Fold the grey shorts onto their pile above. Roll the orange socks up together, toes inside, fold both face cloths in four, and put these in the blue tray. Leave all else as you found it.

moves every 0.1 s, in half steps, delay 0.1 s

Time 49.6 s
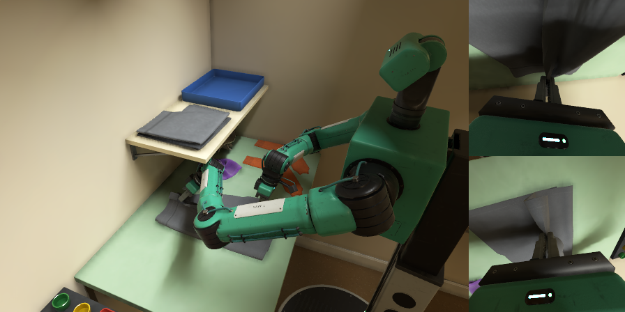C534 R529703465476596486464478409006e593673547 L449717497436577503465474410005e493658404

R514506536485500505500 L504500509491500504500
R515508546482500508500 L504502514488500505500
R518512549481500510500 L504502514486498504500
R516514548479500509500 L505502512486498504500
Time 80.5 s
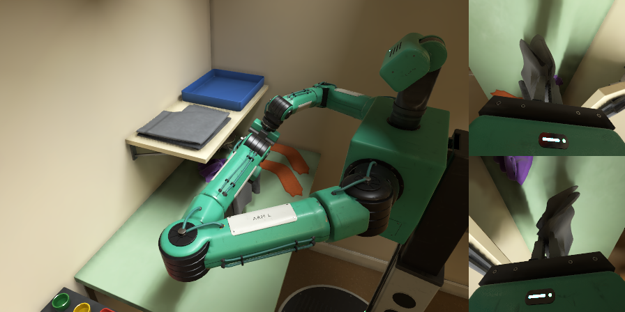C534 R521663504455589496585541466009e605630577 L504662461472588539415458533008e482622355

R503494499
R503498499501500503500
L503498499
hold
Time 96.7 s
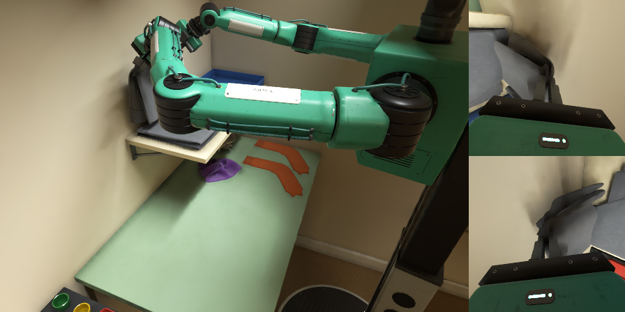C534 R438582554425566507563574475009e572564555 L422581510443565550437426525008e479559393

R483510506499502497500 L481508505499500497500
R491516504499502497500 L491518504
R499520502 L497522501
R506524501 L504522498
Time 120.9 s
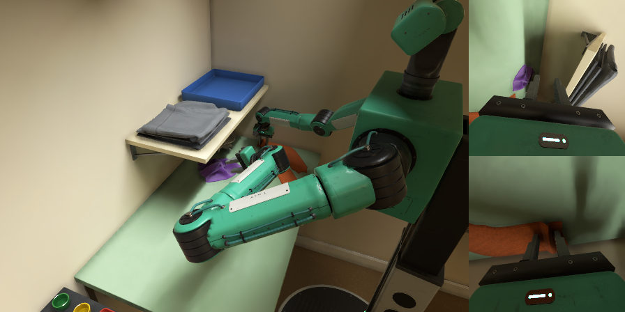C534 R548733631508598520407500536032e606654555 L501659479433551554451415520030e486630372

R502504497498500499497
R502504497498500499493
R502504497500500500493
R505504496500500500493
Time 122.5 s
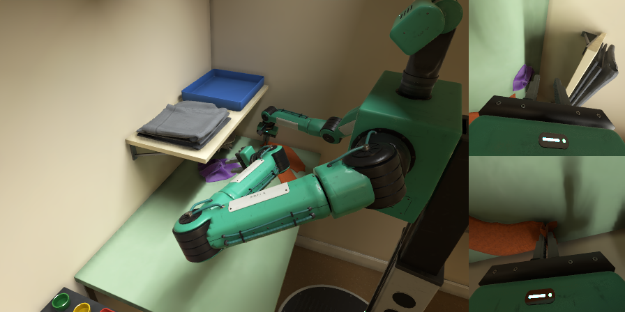C534 R552729630497597524407489536005e620663552 L501659479433551554451415520030e486630372

R533454482507500520500
R534452481504500514500
R539450481504500509500
R539450481504500509500
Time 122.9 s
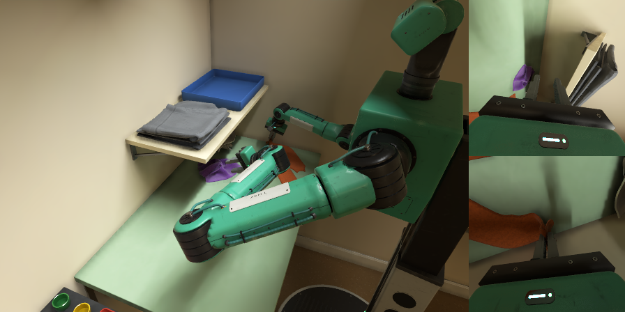C534 R559719626484594529410474535004e638669549 L501659479433551554451415520030e486630372

R540450479504500509500
R538450478504500509500
R536450477502500508500
R536450477502500508500
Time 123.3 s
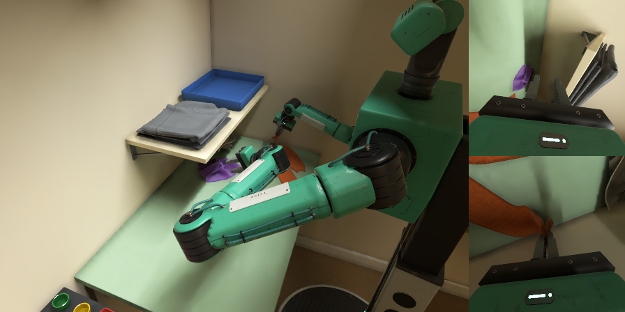C534 R567709622477592532412467534004e651671547 L501659479433551554451415520030e486630372

R536450477
R537450475
R536450474e538492501
R537450473
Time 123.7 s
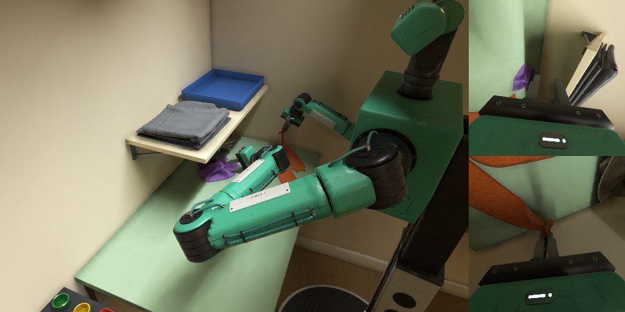C534 R575699618474591533414463534004e661671545 L501659479433551554451415520030e486630372

R535450472500500500500
R532452472
R525462477
R518474485
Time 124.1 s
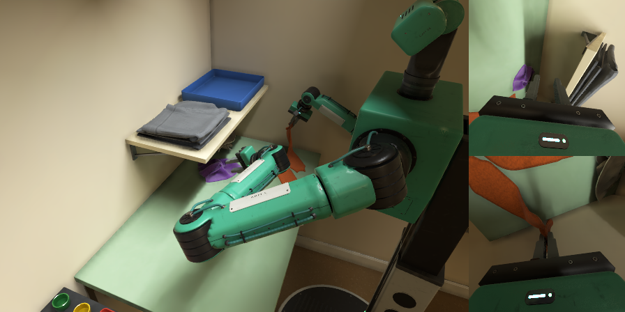C534 R582689612474591533414463534004e668670544 L501659479433551554451415520030e486631372

R509486492
hold
hold
hold
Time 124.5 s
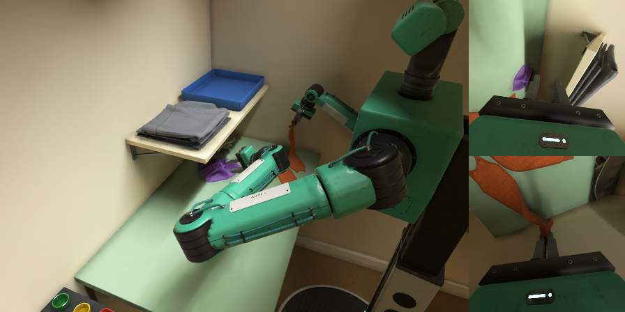C534 R584685611474591533414463534004e670669544 L501659479433551554451415520030e486630372

hold
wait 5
R501494498 L502496497
R501486498e499486502 L502486497e500488500
R501472498e499472502 L501472498e500472500
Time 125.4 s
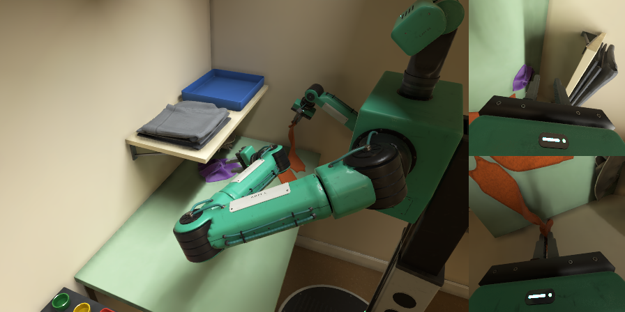C534 R584685611474591533414463534004e670669544 L501659479433551554451415520030e486630372

R502458497e499460502 L501458498e500460500
R500446496e496456502 L502450497e499454502
R500444496e495454504 L500446496e497452501
R501450498e496458502 L499452497e500456500
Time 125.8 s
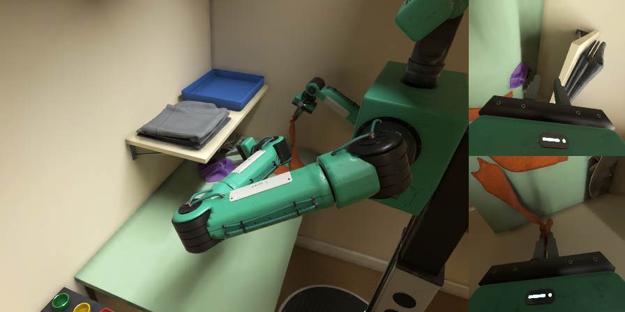C534 R584676611474591533414463534004e670662545 L501649479433551554451415520030e486623372

R501454498e497458501 L499456497e500458500
R501456498e497458501 L502458497e500458500
R501456498e497458501 L502456497e500458500
R502458497e497458501 L502458497e500458500
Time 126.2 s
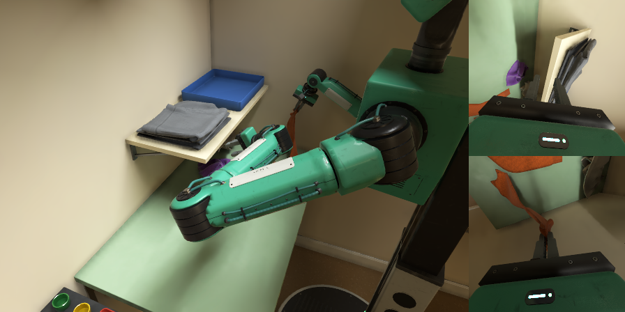C534 R584666611474591533414463534004e670652545 L501640479433551554451415520030e486613372

R500456496e497458501 L502458497e500458500
R499458497e497460501 L501460498e500458500
R501466498e498462496 L501468498e503462499
R501482498e498476496 L499482497e503476499
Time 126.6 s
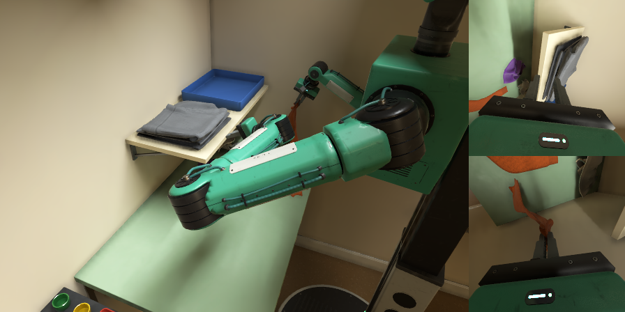C534 R584658611474591533414463534004e670644545 L501632479433551554451415520030e486605372

hold
hold
hold
L502496497
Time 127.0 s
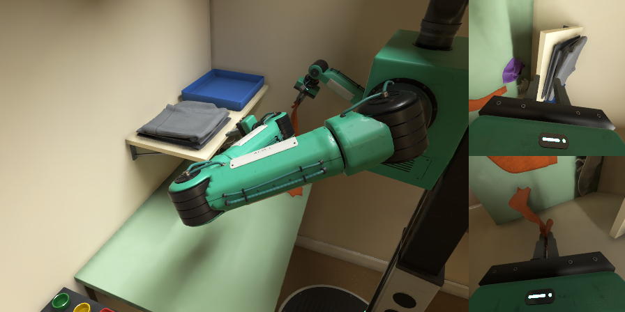C534 R584657611474591533414463534004e670641544 L501631479433551554451415520030e486602372

hold
hold
hold
hold
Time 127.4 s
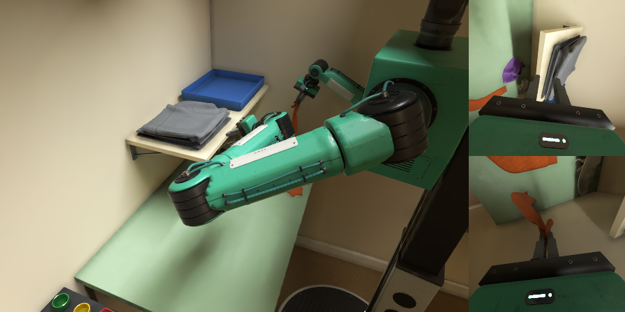C534 R584657611474591533414463534004e670641544 L501630479433551554451415520030e486602372

hold
hold
hold
hold
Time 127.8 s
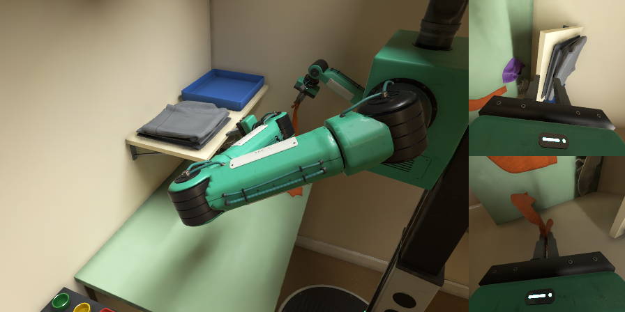C534 R584657611474591533414463534004e670641544 L501630479433551554451415520030e486602372

hold
R503490488500498500500
R503482479500494500500
R505472468499492497500
R505468459499490497500
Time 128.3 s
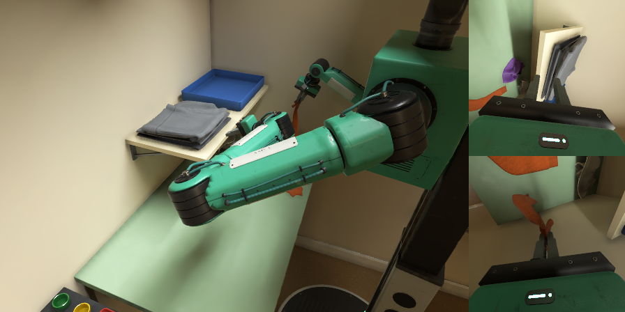C534 R584655608474591532413464532004e671640544 L501630479433551554451415520030e486602372

R506470453499488497500
R506476450498486496500
R502482448498484496500
R501490445498482496500
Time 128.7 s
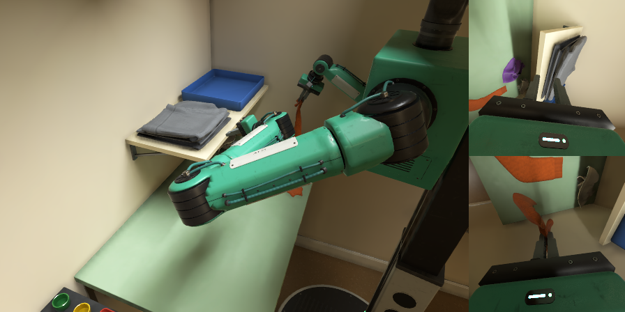C534 R585649599473592529409466524004e674639544 L501630479433551554451415520030e486602372

R502492444498482496500
R504492445498482496500
R503492446498482496500
R501492445498482496500
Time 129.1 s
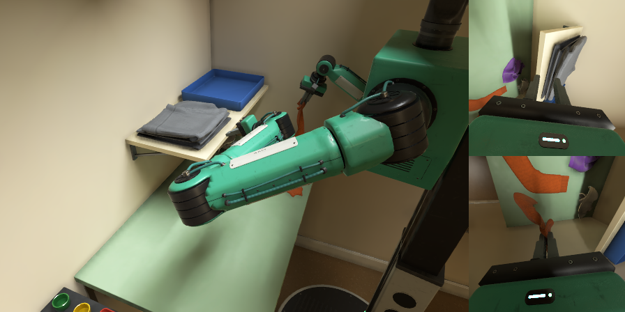C534 R586648588472593524406469512004e677639543 L501630479433551554451415520030e486602372

R500494444498484496500
R500496444498484496500e511494502
R500496444498482496500e520480514
R501494445498482496500e525472521
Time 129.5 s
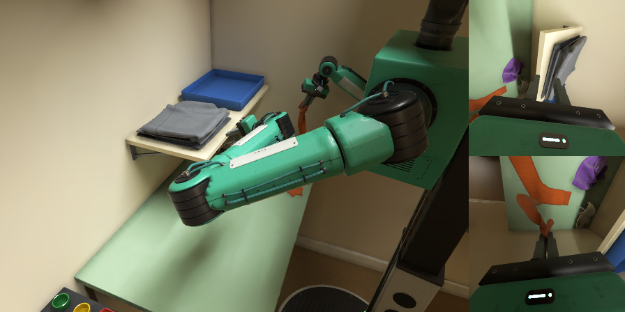C534 R586647576472594519404472501004e679639542 L501630479433551554451415520030e486602372

R500496444498482496500e518478517
R500498444497482498500e514474520
R500498444498482496500e516470525
R500498444498484496500e507478520
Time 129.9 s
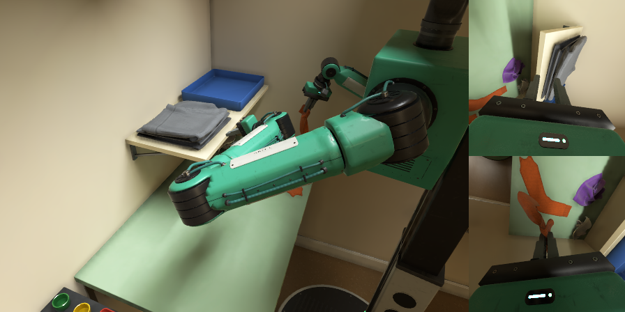C534 R585647565473595513404474489004e684633546 L501630479433551554451415520030e486602372

R497498445498484496500e497490512
R497498445498482496500e495484520
R497498445500482496500e496472530
R499500446500484496500e491482523
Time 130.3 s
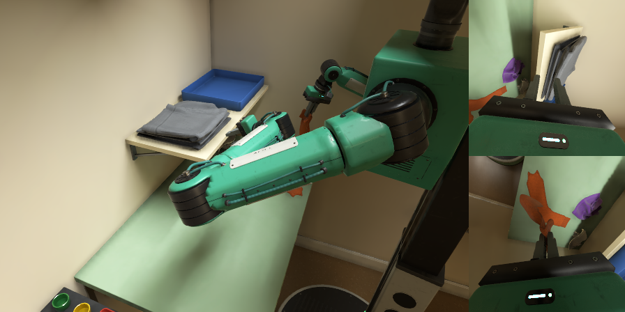C534 R585647554474596509405477477004e685629550 L501630479433551554451415520030e486602372

R499500446498484496500
R497500445498482496500
R495500444499482495500e476494518
R495502444499482495500e475484527
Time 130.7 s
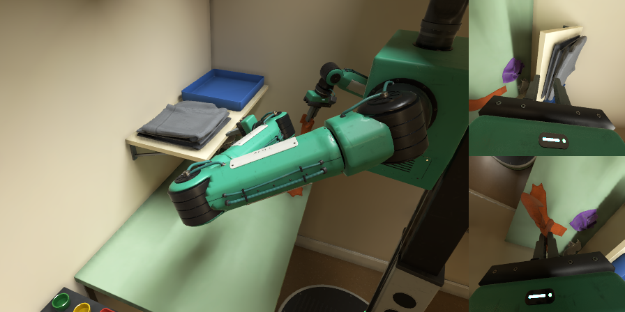C534 R584647543476597505408479466004e683627553 L501630479433551554451415520030e486602372

R497502445499484495500e474492522
R496502447498484496500e470498515
R496500459499488497500e475496516
R498500471499492497500e482492515
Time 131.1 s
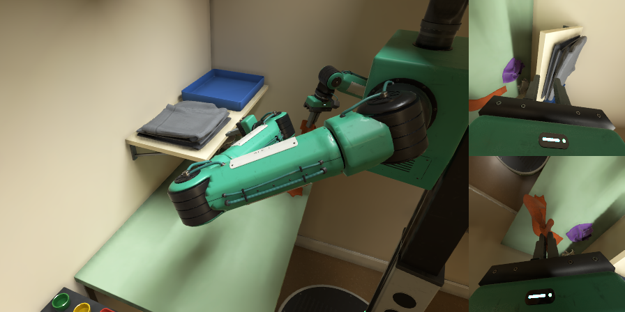C534 R582648532479598502412482455004e678625557 L501630479433551554451415520030e486602372

hold
R501500494500498500500
hold
hold
